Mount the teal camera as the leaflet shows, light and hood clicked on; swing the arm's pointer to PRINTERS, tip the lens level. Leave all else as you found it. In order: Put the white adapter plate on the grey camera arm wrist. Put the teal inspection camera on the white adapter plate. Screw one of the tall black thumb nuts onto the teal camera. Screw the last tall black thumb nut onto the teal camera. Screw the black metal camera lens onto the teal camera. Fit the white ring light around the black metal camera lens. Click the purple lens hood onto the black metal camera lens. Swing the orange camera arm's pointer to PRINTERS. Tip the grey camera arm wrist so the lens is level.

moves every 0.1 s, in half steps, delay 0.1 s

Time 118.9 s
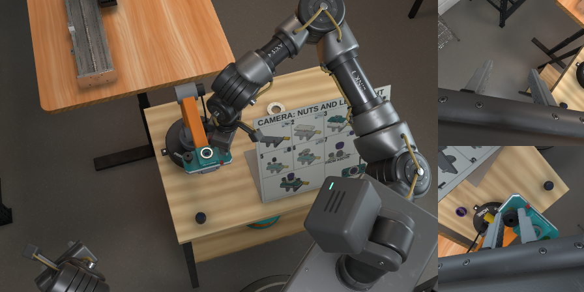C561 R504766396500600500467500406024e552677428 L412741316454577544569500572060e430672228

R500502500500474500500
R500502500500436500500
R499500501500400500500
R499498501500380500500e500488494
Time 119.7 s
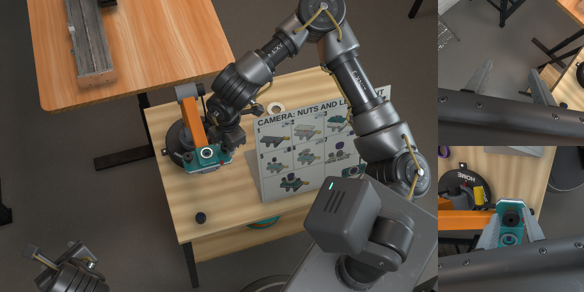C561 R503766396500600500564500423037e552676428 L412741316454577544569500572060e430672228

R500500500500376500500
R500500500500374500500e500488494
R500498500500374500500
R500498500500374500500
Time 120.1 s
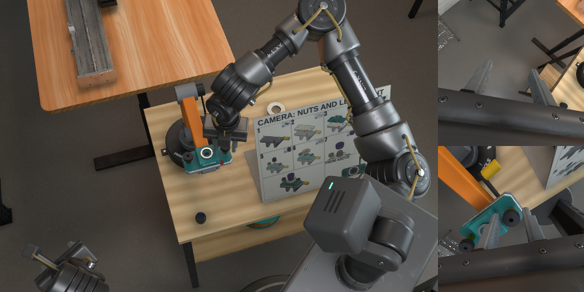C561 R503767396500600500600500499037e551674426 L412741316454577544569500572060e430672228

R499500499500376500500e499488493
R500500500500374500500
R500500500500374500500
R501500499500374500500e500488492
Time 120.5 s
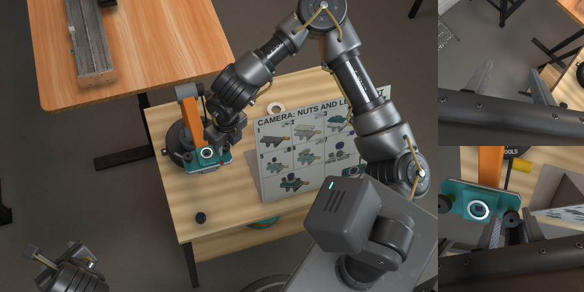C561 R503766397500600500566500575037e551671425 L412741316454577544569500572060e430672228

R501500499500374500500
R501500499500376500500
R500500500500376500500e500488494
R500500500500376500500
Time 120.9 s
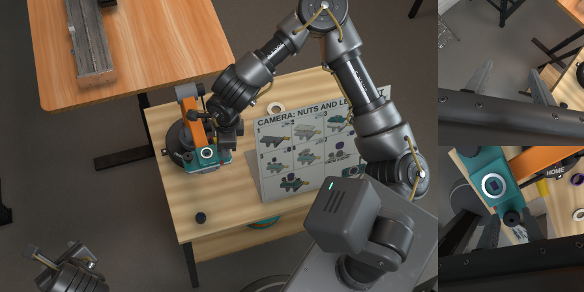C561 R503766396500600500485500599037e551669424 L412741316454577544569500572060e430672228

R500500500500376500500
R501500499500374500500e500490492
R501498499500374500500
R501498499500374500500
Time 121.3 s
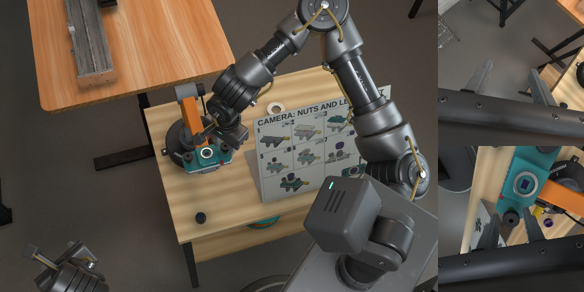C561 R503767396500600500416500554037e551667422 L412741316454577544569500572060e430672228

R501500501500378500500e499490493
R501500501500396500500
R500500500500422500463
R500500500500464500500
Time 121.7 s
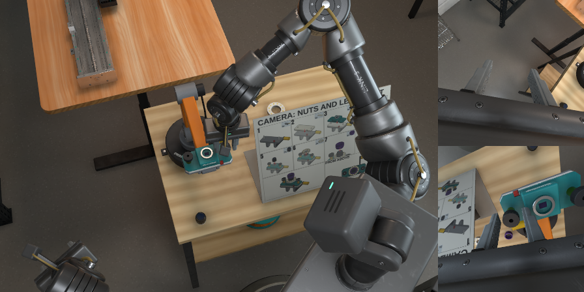C561 R503766396499600500403499476037e551665421 L412741316454577544569500572060e430672228

R500500500500508500500
R500500500500560500500
R500500500500600500500e499506501
R500500500500622500500
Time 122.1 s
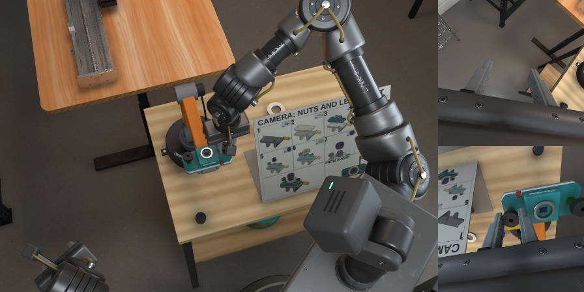C561 R503766396499600500403500474025e551665421 L412741316454577544569500572060e430672228

R500500500500624500500
R500500500500624500500
R500500500500626500500e499508504
R500500500500626500500
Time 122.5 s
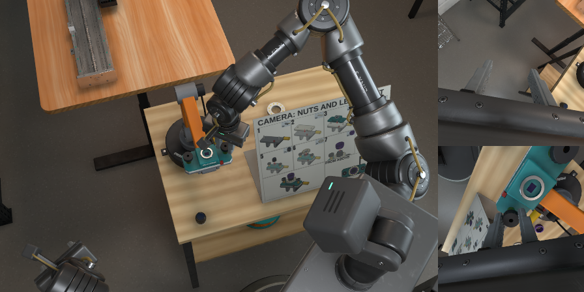C561 R503766396500600501416499555024e551667423 L412741316454577544569500572060e430672228

R500500500500626500500
R500500500500626500500e501510507
R500500500500626500500
R500500500500626500500
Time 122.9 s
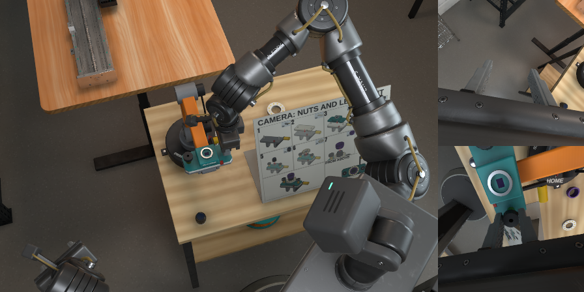C561 R503767396500600501487499599024e551669424 L412741316454577544569500572060e430672228

R500500500500624500500e500512508
R501500499500624500500
R501500499500626500500e501504504
R501500499500626500500
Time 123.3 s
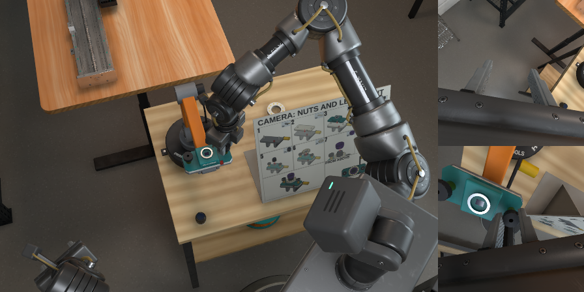C561 R503767397500600500567500574024e551672425 L412741316454577544569500572060e430672228

R501500499500624500500
R501500499500626500500
R501500499500626500500e500510506
R501500499500624500500
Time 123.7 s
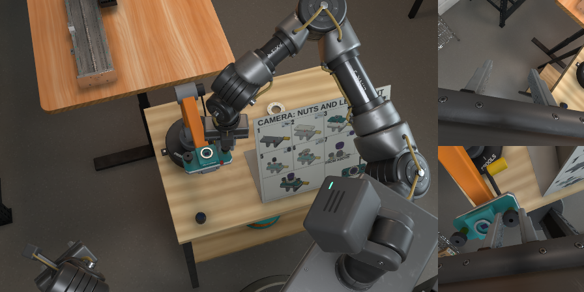C561 R503767397500600500600500497024e552674427 L412741316454577544569500572060e430672228

R501500499500624500500
R500500497500626500500e500508503
R500500497500626500500
R500500497500626500500
